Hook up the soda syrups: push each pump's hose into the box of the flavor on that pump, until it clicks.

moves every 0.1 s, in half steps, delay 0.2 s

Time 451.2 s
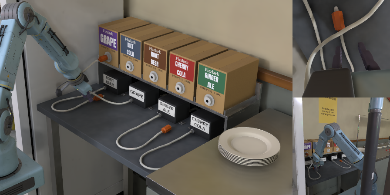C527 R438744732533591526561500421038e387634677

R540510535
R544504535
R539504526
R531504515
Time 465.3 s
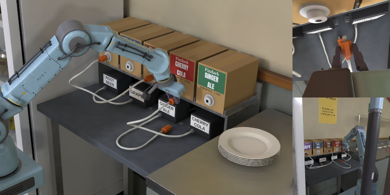C527 R530714671530591530570500429024e446636625

R487486541
R488484551
R493486547
R500492536
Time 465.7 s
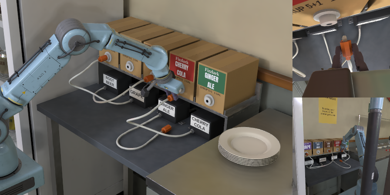C527 R528712676530591530570500429024e445635627

R505496525
R510498515502502500500
R512498515
R513498513
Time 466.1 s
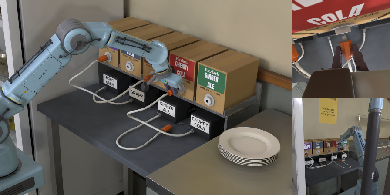C527 R529711683530591530570500429024e445637632

R513502513
R513502511
R515502514
hold
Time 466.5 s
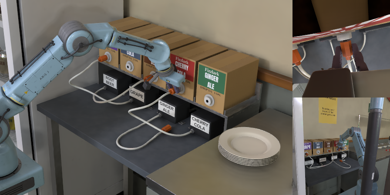C527 R531711685530591530569501428024e446639634

R511502509
hold
hold
R506502505
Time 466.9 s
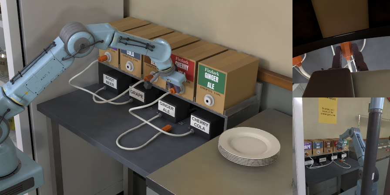C527 R531710686529591529569501428024e447641635

R500502500
R498502498
hold
R498502498
R498502498500500500500
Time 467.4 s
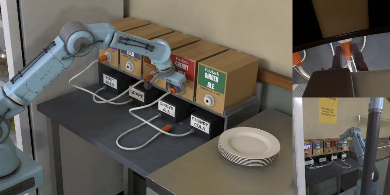C527 R531711686530590530570500428024e447640634

hold
hold
R500500500500500500500
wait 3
R500500500500500500520
hold
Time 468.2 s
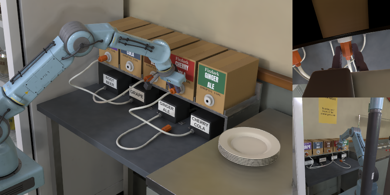C527 R531711686531590531570500429024e446640634

hold
hold
R498496498
R494486499
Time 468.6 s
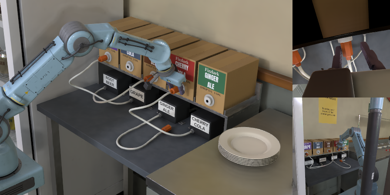C527 R531711686531590531570500429044e446640634

R490472497
R485456490
R471456485498500500500
R447478490494498497500
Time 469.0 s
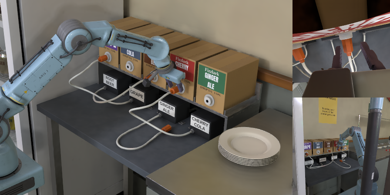C527 R530706686531590531570500429044e445638634

R429512506493496493500
R421542522493494491500
R425564528493494493500
R439580525491494493500
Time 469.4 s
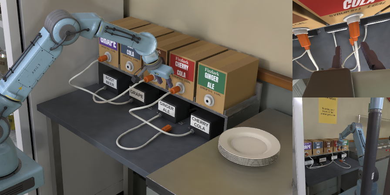C527 R518704685534590528571495430044e436629632

R456590519491494491500
R475600511493494493500
R496600496493496493500
R523592474493496491500
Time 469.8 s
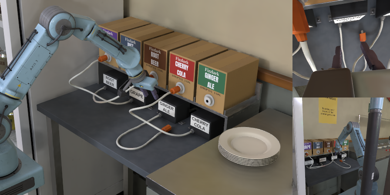C527 R505723690538589524574486434044e430628640

R543570456493494491500
R561540438493496493500
R561516438494498495500
R548504451
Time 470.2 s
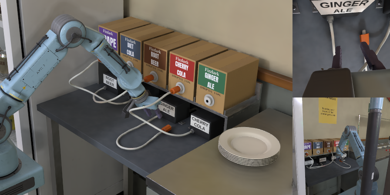C527 R512740683542588521576478438044e438636645

R531502471
R516500486
R505500494
hold
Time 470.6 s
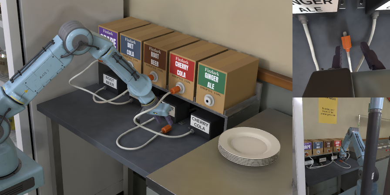C527 R521742674543588519576476439045e445640638

hold
R502500500
hold
R500500500
hold
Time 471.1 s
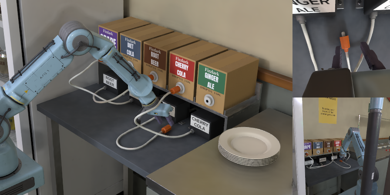C527 R521742673543588519575476439044e446640637

R502506502
R509520509
R513532513
R510536505
R506526499500500498500
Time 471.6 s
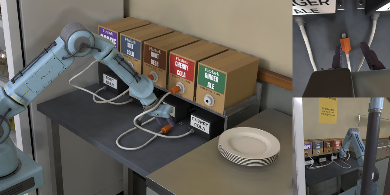C527 R522744675543588519576476439044e447642638

R502512496
hold
hold
hold
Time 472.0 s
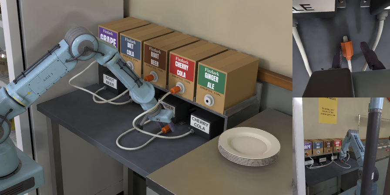C527 R523749675544588519575476439044e449645640

R500500500500500500460
R500500500500500500460
R502500500500500500460
R502500500500500500464
R500500500
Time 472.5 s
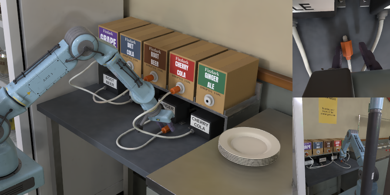C527 R523749675544588519575476439036e449645640

hold
R491494505
R474478519
R454464537
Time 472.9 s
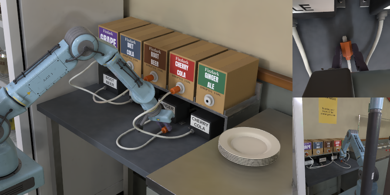C527 R523749675544588519575476439024e449645640

R434466553502502502500
R427464558504502504500
R436442549505502507500
R453418529505504507500
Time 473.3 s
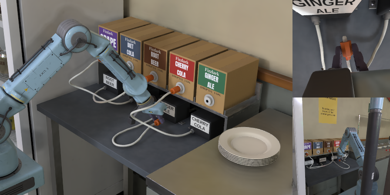C527 R514743682543588520575477438024e441639645

R471404509505504507500
R484396496505504509500
R493392489505502509500
R504398480505502507500
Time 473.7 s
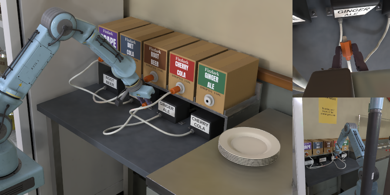C527 R503727689540589522574482435024e429629644

R524414462505504507500
R546440445505504507500
R564468433505504507500
R573492425507504507500
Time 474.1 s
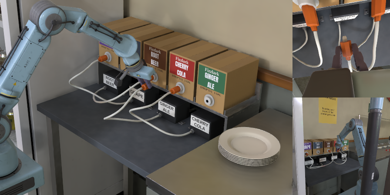C527 R504705685536590525573489433024e424622633

R577504424507504507500
R579514426505504507500
R576530434506502505500
R573546444504502504500
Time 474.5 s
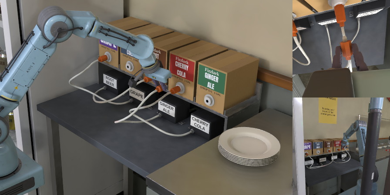C527 R520702669532590528571496430024e433625623

R569556455502502502500
R561554473
R547536491
R531516507
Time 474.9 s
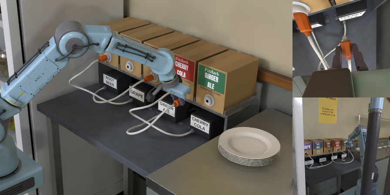C527 R536711656530591530570500429024e447636617

R517506510
R508502505
R504498502
hold
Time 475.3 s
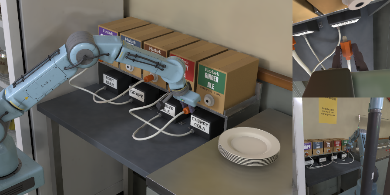C527 R543716656530591530570500429024e454643618

hold
hold
R516490498
R533478496
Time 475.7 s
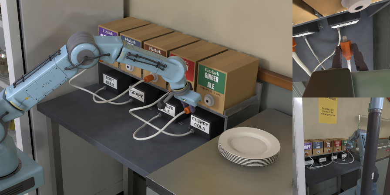C527 R544716657530591530570500429024e454644619

R541476496
R540478500
R532484505
R523492509
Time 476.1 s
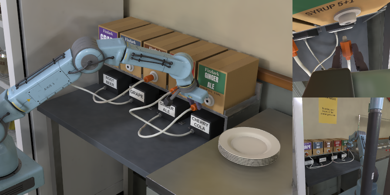C527 R551712656530591530570500429024e457648619

R517496512
R515498512
R513500511
R513500511
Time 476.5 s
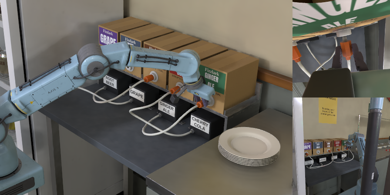C527 R556710658530591530570500429024e461655622

R513500513502500498500
R513500511
R513500511
R511500509
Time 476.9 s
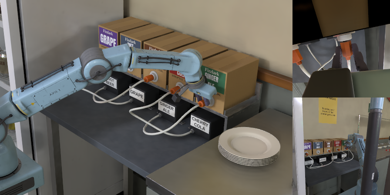C527 R557710660529591530570501429024e463659624

hold
hold
R506500505500500496500
R500500500
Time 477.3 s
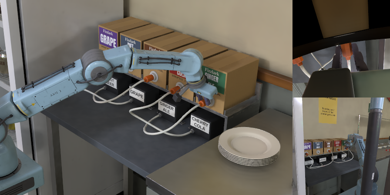C527 R558710660529591530570501429024e464661624

R498500498
hold
hold
R498500498500500500520
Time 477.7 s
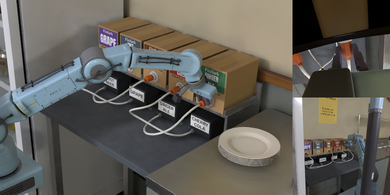C527 R558710660531590530570500429024e463658624

hold
hold
hold
R500498498
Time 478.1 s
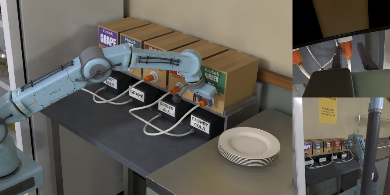C527 R557710660531590530570500429043e463658624

R498488500
R492476499
R487458493
R480444484
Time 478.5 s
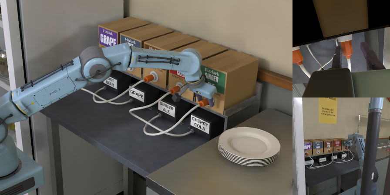C527 R557709660531590530570500429044e463658623

R464436476
R447434472
R431434470
R422438473
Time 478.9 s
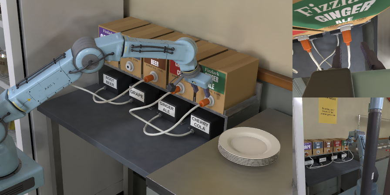C527 R551697656531590530570500429044e457648621

R420442477
R426450480
R441462486
R461474492
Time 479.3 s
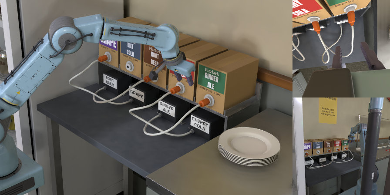C527 R534683650531590530570500428044e441630615

R480488496
hold
hold
hold
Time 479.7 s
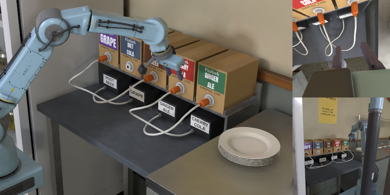C527 R527678648531590530570500428044e432623613

hold
hold
hold
hold
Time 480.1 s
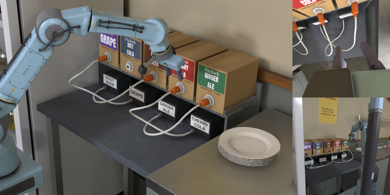C527 R527678648531590530570500429044e432623613

hold
hold
hold
hold
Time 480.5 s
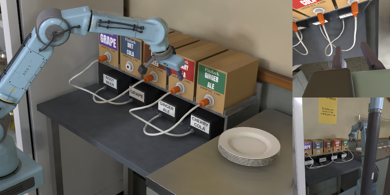C527 R527678648531590530570500429044e432623613

done
